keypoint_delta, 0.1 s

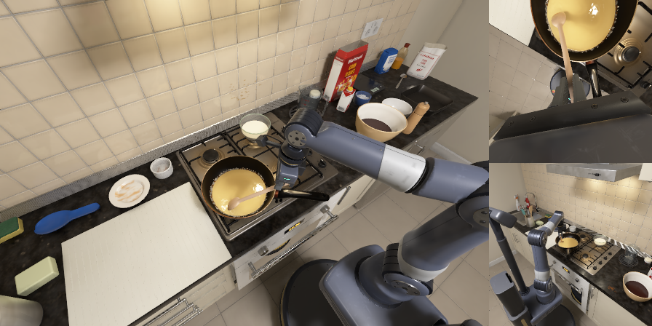R 97 547 363, -13 99 2, 18 0 98, 12. Base. Camera 792, -1 78 63, 100 1 0

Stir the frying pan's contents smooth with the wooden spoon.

R481501525501499513497499490 B500500500
